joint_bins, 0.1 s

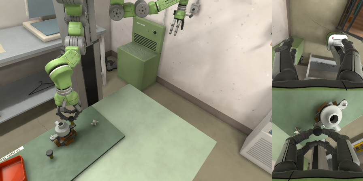R joints 53 -33 72 67 130 135 -145, 288 -475 124, 0 0 -100, -75 -66 0, 20, tips 18 -18 146, 18 18 146, -18 6 142, -18 -6 142. L joints 39 -8 93 32 108 162 159, 418 474 287, 0 0 -100, 0 -100 0, 126, tips 18 74 147, 18 -74 147, -18 -74 147, -18 74 147. Torso joints 808. Base. Camera 775 -781 745, -35 67 -65, 85 52 8

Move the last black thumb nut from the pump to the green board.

128 127 130 128 127 129 124 11 128 128 128 128 128 128 128 128 128 128 128 128 128 128 128 128 128 128 128 255 128 128 128 128 128 128 128 128 128 128 128 128 128 128 128 128
